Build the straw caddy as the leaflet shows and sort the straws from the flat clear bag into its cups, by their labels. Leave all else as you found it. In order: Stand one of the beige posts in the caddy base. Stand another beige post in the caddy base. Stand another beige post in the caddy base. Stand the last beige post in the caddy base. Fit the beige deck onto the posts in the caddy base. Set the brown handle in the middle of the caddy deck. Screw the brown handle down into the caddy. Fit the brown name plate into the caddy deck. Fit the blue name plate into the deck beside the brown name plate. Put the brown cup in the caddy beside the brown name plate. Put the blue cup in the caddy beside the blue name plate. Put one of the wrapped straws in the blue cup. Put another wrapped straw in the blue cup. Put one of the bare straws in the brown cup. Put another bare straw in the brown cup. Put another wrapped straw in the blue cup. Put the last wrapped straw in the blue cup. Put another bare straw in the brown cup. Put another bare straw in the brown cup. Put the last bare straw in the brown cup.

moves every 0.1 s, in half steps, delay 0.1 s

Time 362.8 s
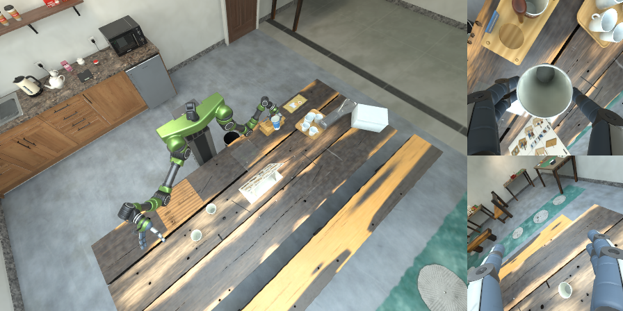C562 R366793270536551422409537482126t500425646i512574647m488574647e343846349 L575885552521597491593478470073t500546646i512455647m488456647e504903534

L454574606510470535500
L465566570508480524500
L480552540
L490536517505496506500
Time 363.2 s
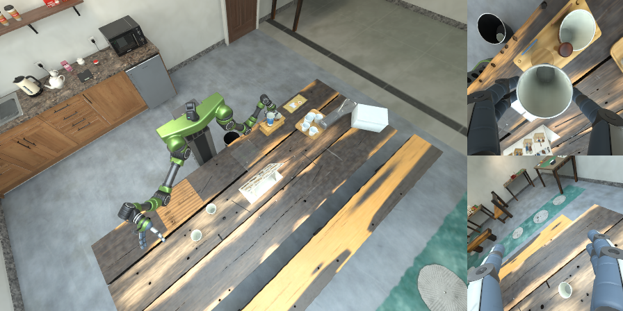C562 R366793270536551422409537482126t500425646i512574647m488574647e343846349 L567897571503600498599497488073t500546646i512455647m488456647e501904537

hold
hold
hold
hold
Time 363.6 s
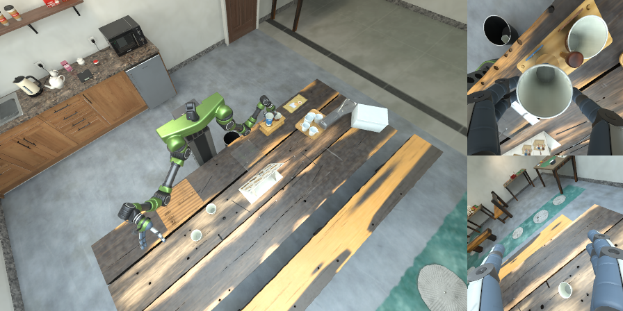C562 R366793270536551422409537482126t500425646i512574647m488574647e343846349 L565901573500600500599500490073t500546646i512455647m488456647e499905536

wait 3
L498500501
hold
hold
L501510502503500500500
L504522505507500502500
L504540505508500501500
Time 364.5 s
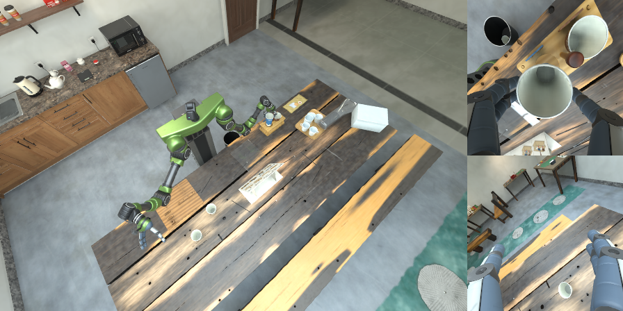C562 R366793270536551422409537482126t500425646i512574647m488574647e343846349 L565902573500600501599500489073t500546646i512455647m488456647e499905535

L504554505508500501500
L502564503
L502566503
L502564506
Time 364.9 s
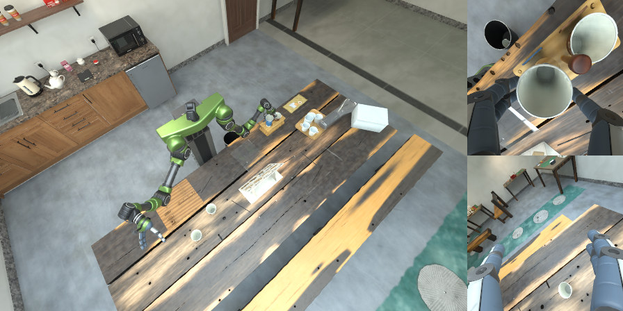C562 R366793270536551422409537482126t500425646i512574647m488574647e343846349 L566909573499600505599502489073t500546646i512455647m488456647e496908532

L502560506
L502554506
L504546505
L502538503
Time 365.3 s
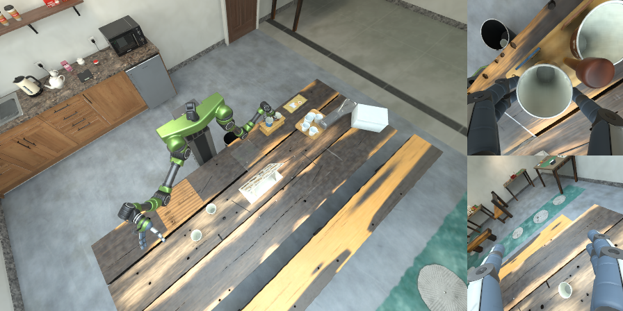C562 R366793270536551422409537482126t500425646i512574647m488574647e343846349 L567920574499600505599502489073t500546646i512455647m488456647e493910529

L501532502
L500522503
L498516501
hold
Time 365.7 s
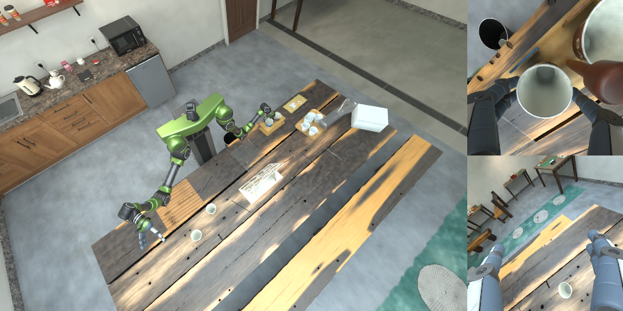C562 R366793270536551422409537482126t500425646i512574647m488574647e343846349 L567925574499600505599502489073t500546646i512455647m488456647e491911527

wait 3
Lt500499500m500501500
Lt500501500i500500501m500501500
Lt500502500i500498500m500498500
Lt500503500i500497500m500497500
Lt500504500i500495500m500495500
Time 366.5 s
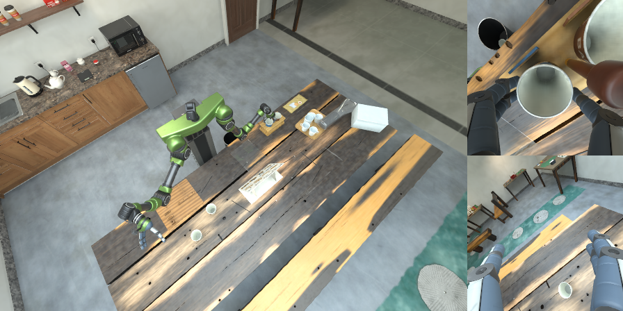C562 R366793270536551422409537482126t500425646i512574647m488574647e343846349 L567926574499600505599502489074t500546646i512455647m488456647e490912527

Lt500508500i500492500m500492500
Lt500508500i500492500m500492500
Li500494499m500494500
hold
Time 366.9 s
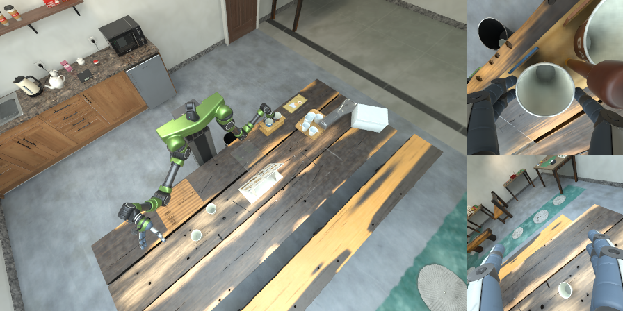C562 R366793270536551422409537482126t500425646i512574647m488574647e343846349 L567926574499600505599502489090t500554646i512447647m488448647e490912527

hold
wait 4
L500492503
L500476503
L500444503
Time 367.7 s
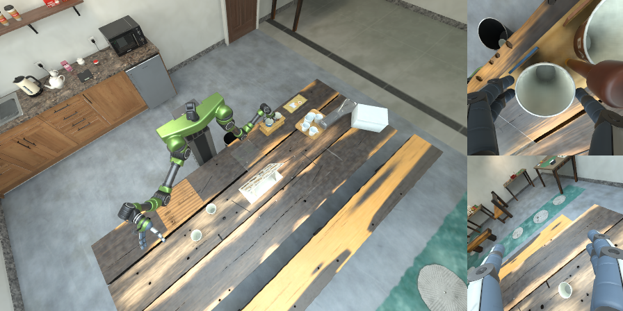C562 R366793270536551422409537482126t500425646i512574647m488574647e343846349 L567926574499600505599502489095t500556646i512444646m488445647e490912527

L501410502
L500388503
L498388501
L498406501
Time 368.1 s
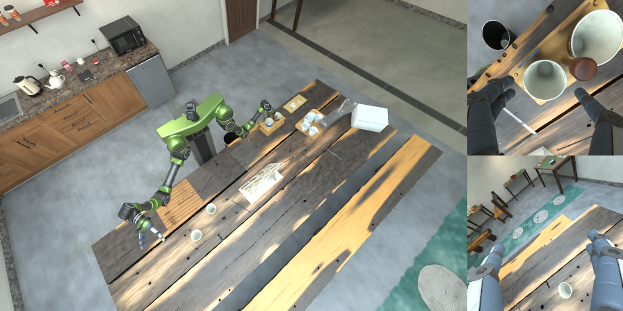C562 R366793270536551422409537482126t500425646i512574647m488574647e343846349 L567912574499600506599501489095t500556646i512444646m488445647e495909531

L498432501
L498456501
hold
hold
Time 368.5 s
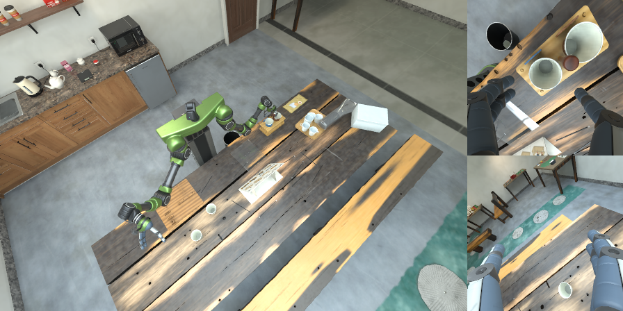C562 R366793270536551422409537482126t500425646i512574647m488574647e343846349 L567901574499600506599501489095t500556646i512444646m488445647e500905535

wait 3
Lt500503500i500497500m500497500
Lt500509501i500491501m500491501
Lt500512501i500487501m500489501
Lt500512500i500487500m500487500
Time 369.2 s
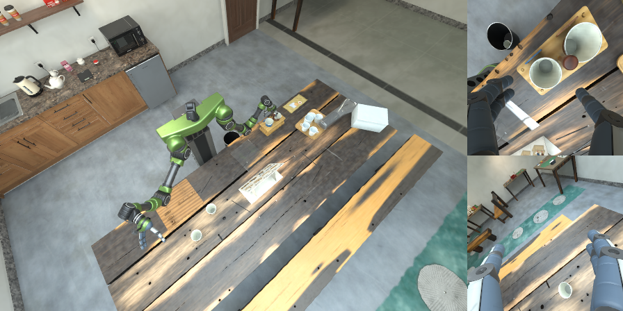C562 R366793270536551422409537482126t500425646i512574647m488574647e343846349 L567900574499600505599502489102t500560646i512441647m488441647e501904535

Lt500510499i500491499m500490499
hold
hold
Li500499500m500499500
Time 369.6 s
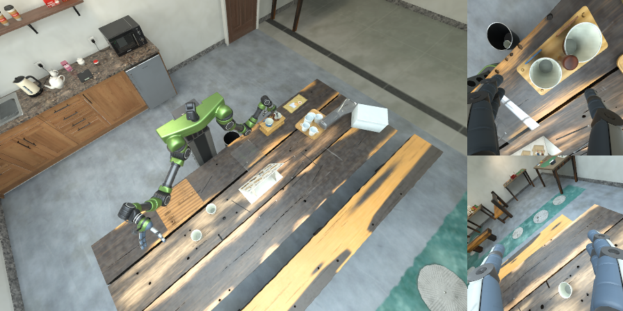C562 R366793270536551422409537482126t500425646i512574647m488574647e343846349 L567900574499600505599502489126t500573646i512427647m488428647e501904535

L501500502502502499500t500496500i500505500m500504500
L508504494509512499500t500488500i500513500m500512500
L519512481516526498500
L533522461532550496500t500489500i500511500m500511500
L546528444544570495500t500489500i500512500m500511500
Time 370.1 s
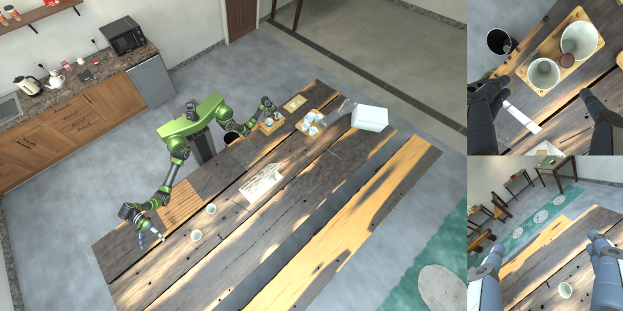C562 R366793270536551422409537482126t500425646i512574647m488574647e343846349 L568901573500600509599502484111t500565646i512438647m488437647e501905534

L554530435554584495500t500489500i500512500m500511500
L555532433556592496500t500489500i500511500m500511500
L553530434558594497500t500489499i500512495m500511498
L550530436559596499500t500489495i500512491m500511494
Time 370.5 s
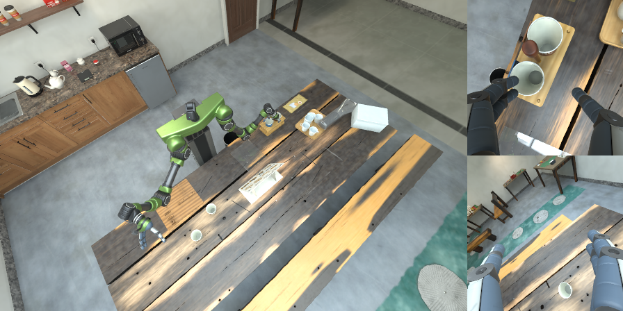C562 R366793270536551422409537482126t500425646i512574647m488574647e343846349 L577906562513592536580511441081t500550646i512453647m488451647e499909525

L547530439557596500500t500489489i500513485m500512488
L545530440557598503500t500488485i500511488m500512486
L544532441555598504500t500489489i500510493m500511490
L543532444555598504500t500489494i500510498m500510495
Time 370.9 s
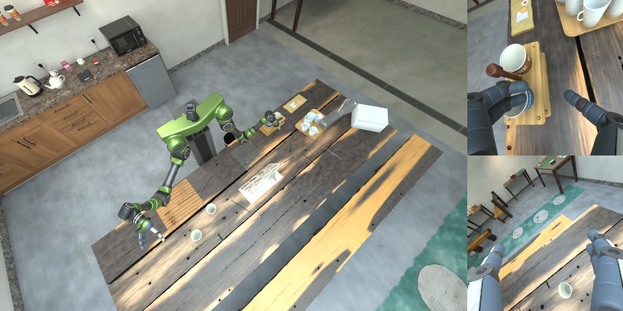C562 R366793270536551422409537482126t500425646i512574647m488574647e343846349 L585910553537578550541535416049t500535633i512470632m488468633e494912517

L543534444555598504500t500490498i500512500m500510499
L543534444555598504500t500489499i500511500m500513499
L541536440554600505500t500498499i500501499m500501499
L542536439552600504500t500496498i500502499m500502499
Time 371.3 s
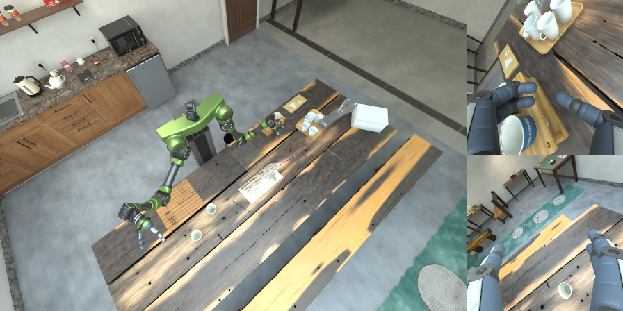C562 R366793270536551422409537482126t500425646i512574647m488574647e343846349 L592915544559565547499559419027t500524630i512481631m488479631e490915512

L541536438554600503500t500495500i500503500m500504500
L541536438553600501500t500496500m500504500
L540534439554600500500t500496501m500505501
L540534439553600501500t500499500m500501500
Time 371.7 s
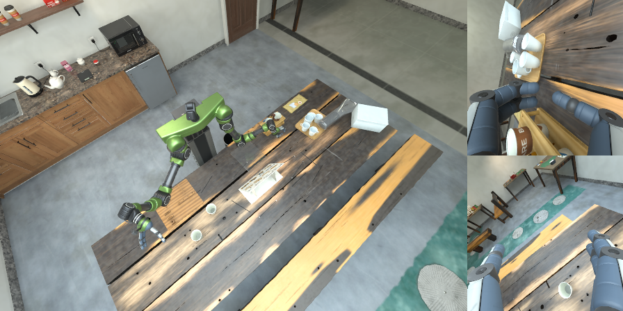C562 R366793270536551422409537482126t500425646i512574647m488574647e343846349 L600921532581554523458580458018t500518629i512484631m488483630e487915510

L538534440554598500500t500497499i500502499m500502499
L538532440553598498500t500499500i500501500m500501500
L535532440553600498500
L535532440553600501500
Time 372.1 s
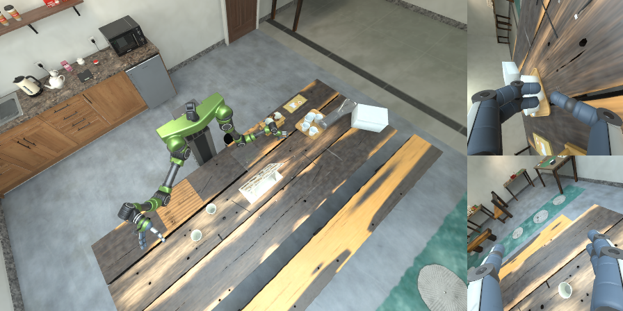C562 R366793270536551422409537482126t500425646i512574647m488574647e343846349 L606926523586551496449586503014t500516629i512486630m488485630e489915509

L532532442554600503500i500499500
L532530442554598503500
L529530442556598501500
L527528443556598501500
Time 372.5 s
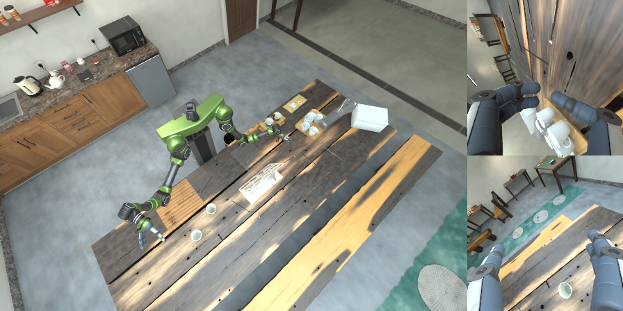C562 R366793270536551422409537482126t500425646i512574647m488574647e343846349 L611931511573559464468575558014t500516629i512485631m488485631e495913509

L526526444556598501500
L526524444556598501500
L526524444557596500500
L526522444557596500500
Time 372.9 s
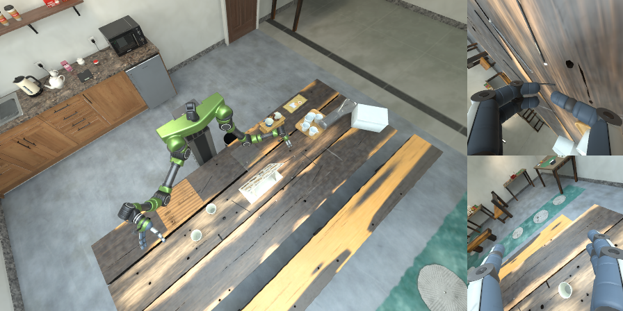C562 R366793270536551422409537482126t500425646i512574647m488574647e343846349 L615936502551571451503555583015t500516629i512485631m488485631e503909508

L524522445558596502500
L523522443558596502500
L522524442558596502500
L522526439558596502500
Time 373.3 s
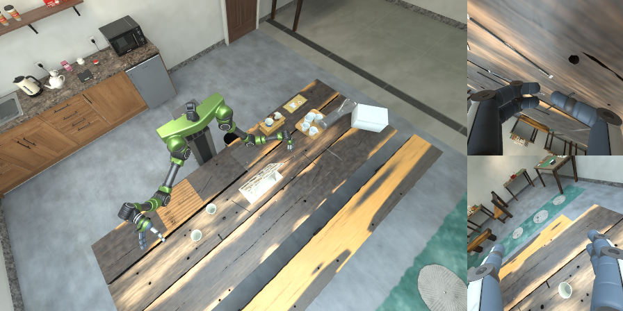C562 R366793270536551422409537482126t500425646i512574647m488574647e343846349 L618940493525586456549528583015t500516629i512485631m488485631e511904504

L521526437557596503500
L521526437554594503500
L519524441551586502500
L517520448543576501500
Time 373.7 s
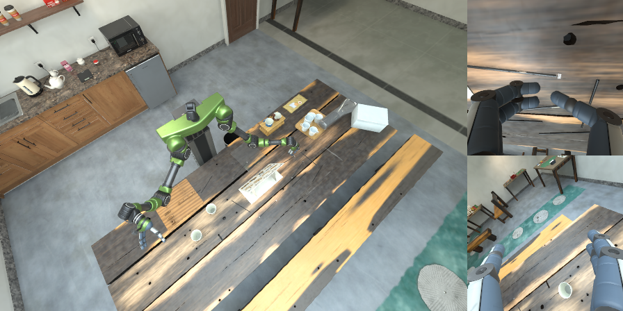C562 R366793270536551422409537482126t500425646i512574647m488574647e342846349 L621945483505597478586507551015t500516629i512485631m488485631e518899497

L512514462533556501500
L508510474522538499500
L505504486512522499500
hold
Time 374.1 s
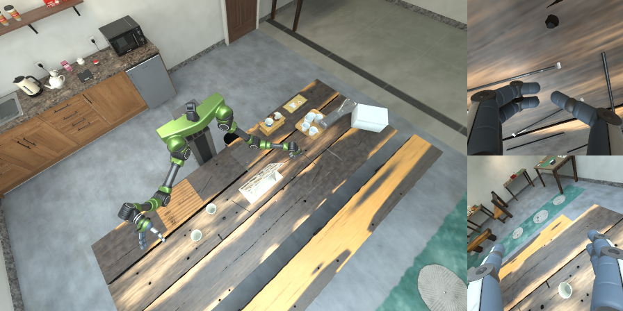C562 R366793270536551422409537482126t500425646i512574647m488574647e342846349 L624948476500600499599500517015t500516629i512485631m488485631e522896492

hold
hold
hold
L498514511
L499530523
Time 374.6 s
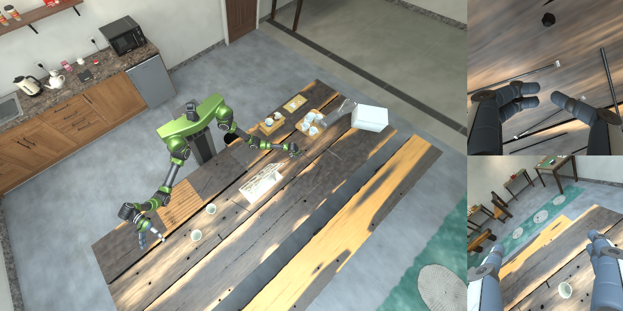C562 R366793270536551422409537482126t500425646i512574647m488574647e342846349 L624948476500600500599500514015t500516629i512485631m488485631e522895491

L499550533500502500500
L499560536
L497558527
L499548516
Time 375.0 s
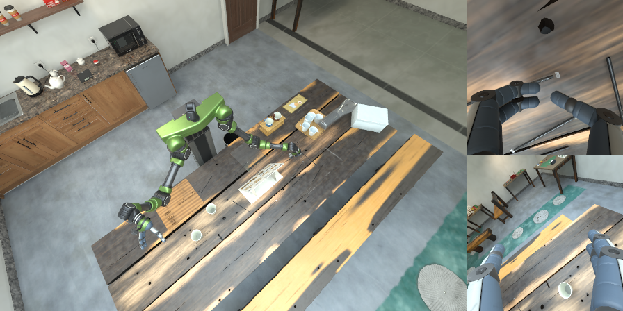C562 R366793270536551422409537482126t500425646i512574647m488574647e342846349 L624955480500600500599500513015t500516629i512485631m488485631e522896493

L499532506
L500522503
hold
hold
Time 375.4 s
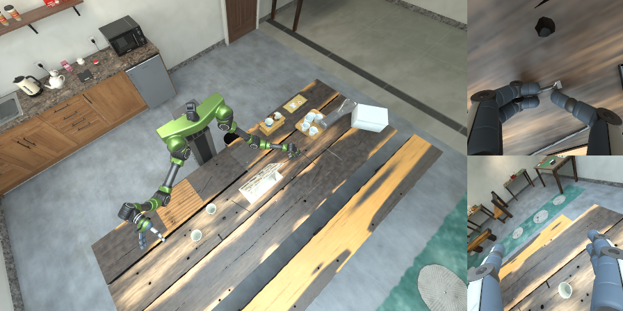C562 R366793270536551422409537482126t500425646i512574647m488574647e342846349 L624961481500600500599500513014t500516629i512485630m488485630e522896493

hold
Li500500501
Lt500496500i500503501m500503501
Lt500495500i500504501m500504501
Lt500495500i500504501m500504501
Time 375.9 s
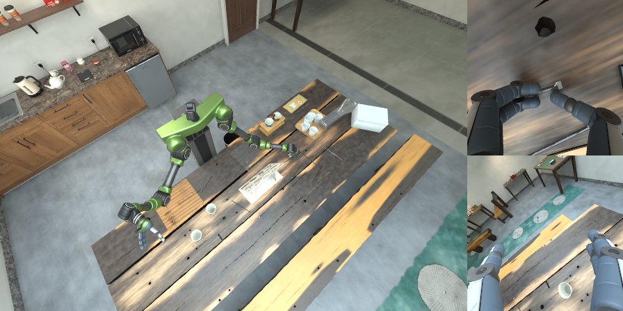C562 R365793270536551422409537482126t500425646i512574647m488574647e342847349 L624961481500600500599500513011t500514629i512486630m488488630e522896493

Lt500495500i500504500m500504500
Lt500495499i500505500m500505500
Lt500494500i500505500m500505500
Li500505500
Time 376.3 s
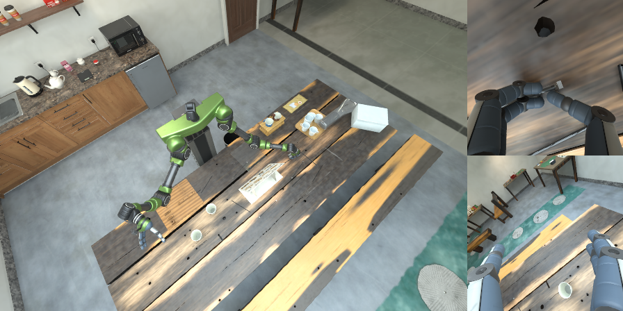C562 R365793270536551422409537482126t500425646i512574647m488574647e342847349 L624961481500600500599500513004t500511630i512488631m488492630e522896493

Lt500494499i500506499
hold
Lt500495498i500507499
hold
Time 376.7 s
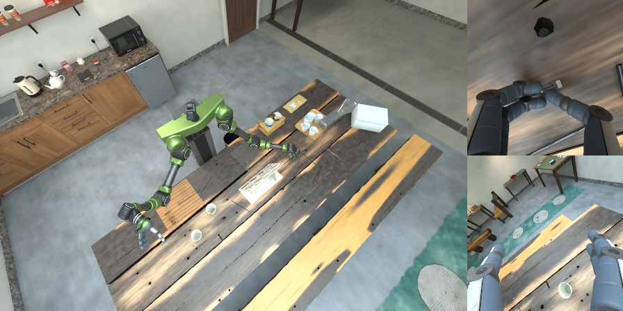C562 R365793270536551422409537482126t500425646i512574647m488574647e342846349 L624961481501600501599499513001t500510631i512488632m488496631e522896493

hold
Lt500496498i500504498m500501500
Lt500494496i500506496m500503499
Lt500491494i500508495m500504497
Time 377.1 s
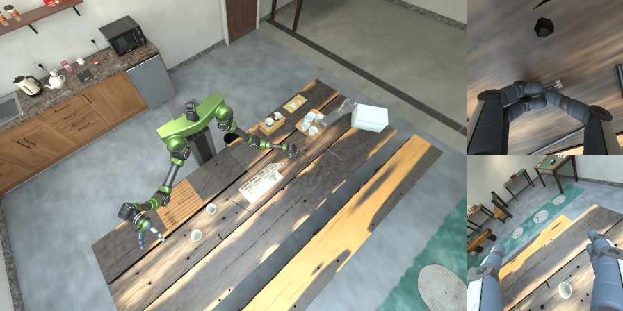C562 R365793270536551422409537482126t500425646i512574647m488574647e343847349 L624961481501600501599499512000t500510631i512488633m488496630e522896493

Lt500490494m500504497
Lt500492495
Lt500493496i500508496
hold
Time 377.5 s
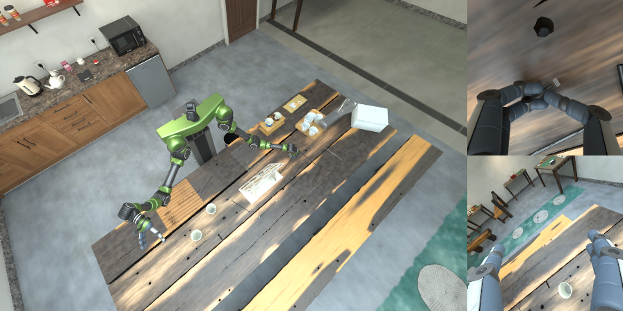C562 R366793270536551422409537482126t500425646i512574647m488574647e342846349 L624961481500600500599500513000t500507629i512489632m488498629e522896493

L497498502
L497490502
L498472501
L500454500
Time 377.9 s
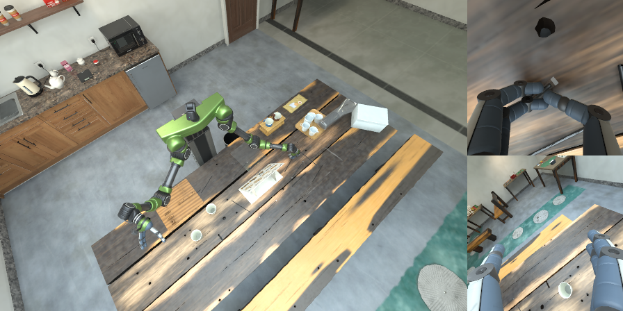C562 R366793270536551422409537482126t500425646i512574647m488574647e342846349 L624960481500600500599500513000t500506629i512490631m488498628e522896493

L498438501
L498430501t500495497m500503499
L500434503
L500446503
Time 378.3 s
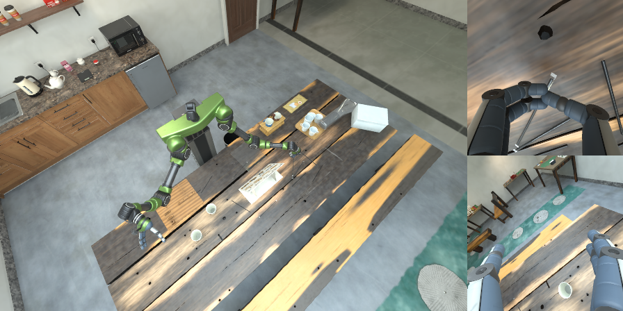C562 R366793270536551422409537482126t500425646i512574647m488574647e342846349 L624951481500600500599500513000t500504628i512495629m488498629e521897493

L501466502
hold
L498492501
Lt500499500i500500501m500501501
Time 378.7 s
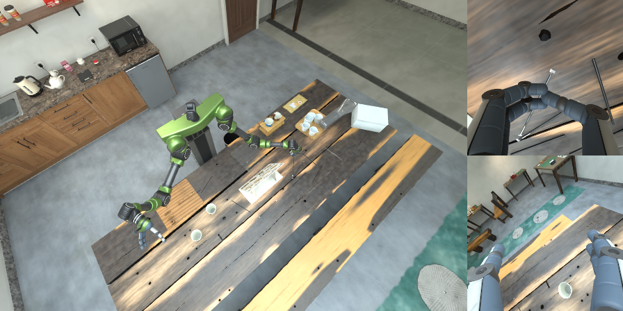C562 R366793270536551422409537482126t500425646i512574647m488574647e342846349 L624946481500600500599500513000t500504628i512495629m488498629e522896493

L498498501t500500501i500499501m500500501
Lt500499500
Lt500499499m500499500
Lt500499499
hold
Lt500498499m500501500
B500501500
B501510500
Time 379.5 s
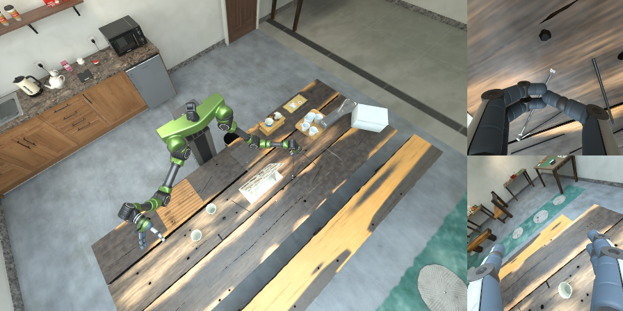C562 R366793270536551422409537482126t500425646i512574647m488574647e342846349 L624945481500600500599500513000t500505629i512494630m488496630e522896493

L500500503t500499499 B504525501
B506539502
B507546502
B506543502
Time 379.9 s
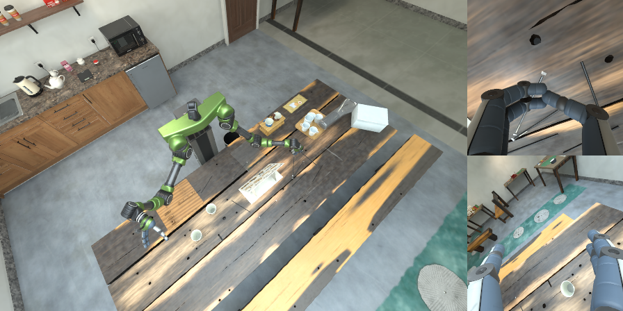C562 R372794273537551422409537481126t500425646i512574647m488574647e351846353 L631944485501600501599499513000t500504629i512494630m488496630e529896498

B505531502
B502514501
hold
hold
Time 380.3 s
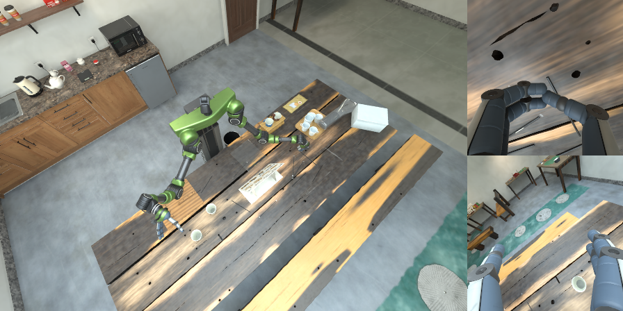C562 R390791283537551422409536481126t500425646i512574647m488574647e363846359 L645947495499600500599501514000t500505629i512494630m488496630e541896506

hold
hold
L509508509498500501500
hold
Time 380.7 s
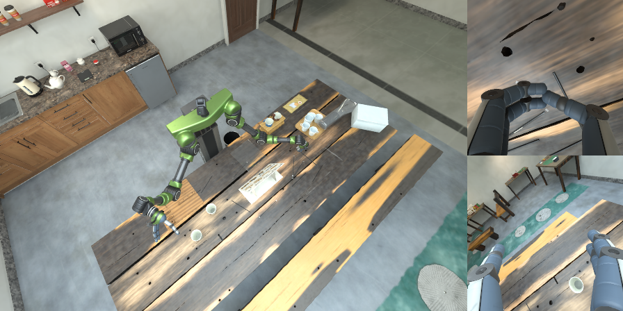C562 R384794279537551423409537481126t500425646i512574647m488574647e362847359 L642944493501600501599499513000t500505629i512494630m488496630e540896505

hold
hold
hold
hold
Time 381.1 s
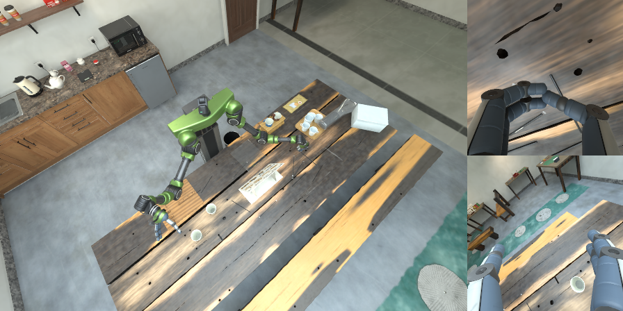C562 R386793281537551422409537481126t500425646i512574647m488574647e362846359 L643946494500600500599500513000t500505629i512494630m488496630e540896505

hold
hold
hold
hold
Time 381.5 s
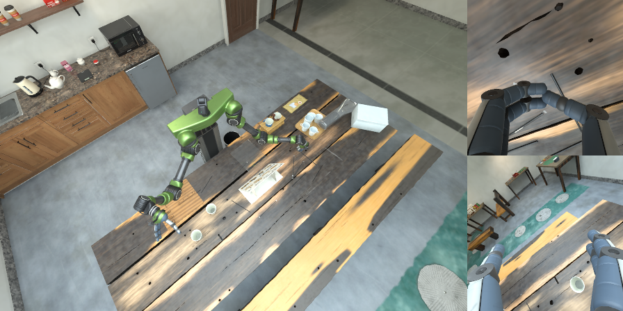C562 R386793280537551422409537481126t500425646i512574647m488574647e362846359 L643945494500600500599500513000t500505629i512494630m488496630e540896505

hold
hold
hold
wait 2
L496500501493488500500
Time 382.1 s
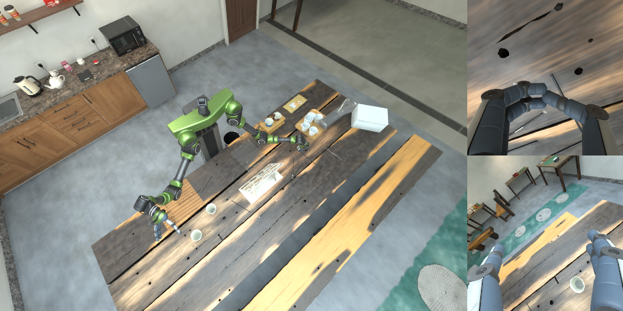C562 R386793281537551422409537481126t500425646i512574647m488574647e362846359 L643945494500600500599500513000t500505629i512494630m488496630e540896505

L492502499484472502500t500502500i500498500m500498500
L488506497469446505500t500508500i500494500m500492500
L486506495459426508500t500511501i500492501m500489501
L485508496450410509500
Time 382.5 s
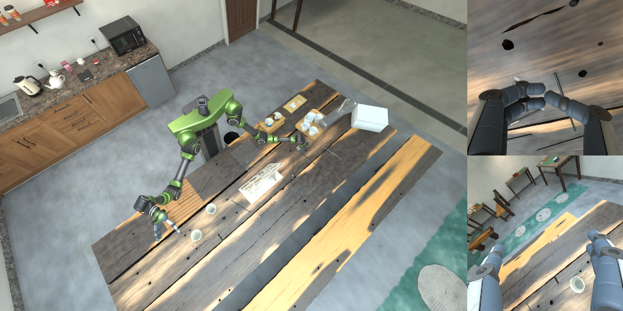C562 R386793280537551422409537481126t500425646i512574647m488574647e362846359 L642946493500600493597502525000t500507629i512492630m488494630e540897506

L484508495448402511500t500505500
L484508495448398513500i500498500m500498500
L482508493449398515500
L485506493450396517500
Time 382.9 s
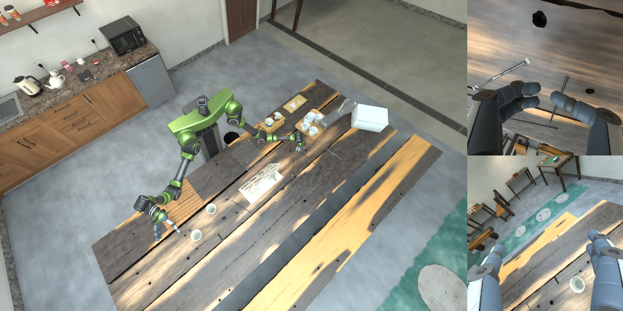C562 R386793281537551422409537481126t500425646i512574647m488574647e362846359 L639947491505594466571521567014t500516629i512486631m488485631e539898508

L484506492451396518500
L484506492453396520500
L484506492457396522500
L485504493458394523500
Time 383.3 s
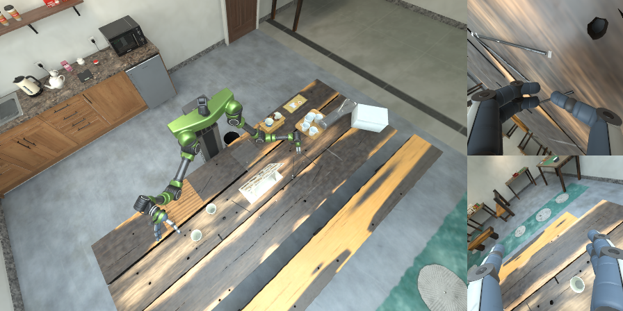C562 R386793281537551422409537481126t500425646i512574647m488574647e362846359 L637948489524582448516550585014t500516629i512485631m488485631e536900510

L486504491461394524500
L484504492463394524500
L485504489464394526500
L482504489466394528500
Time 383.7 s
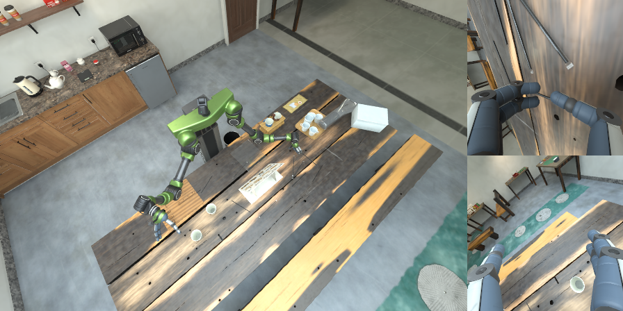C562 R386793281537551422409537481126t500425646i512574647m488574647e362846359 L635949487545575451462565565014t500516629i512485631m488485631e532903511

L483502487468392528500
L483500487470392530500
L483500487471392531500
L483500487471394531500
